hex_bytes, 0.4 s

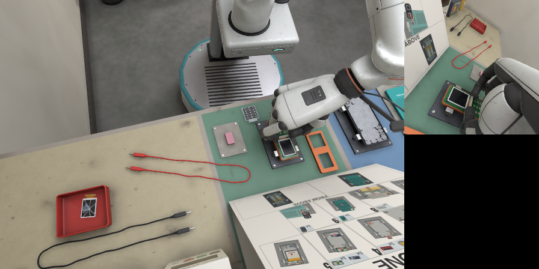R 225 575 212, -2 100 -7, -99 -3 -17, 14, tips 24 42 154, 25 92 157, 9 64 89, -14 60 80, -31 60 72. Camera 605, 1 94 35, 100 -1 0

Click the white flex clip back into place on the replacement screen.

800805804800800800DFD7FD7C38087FC83D80C800800800800800800800800800
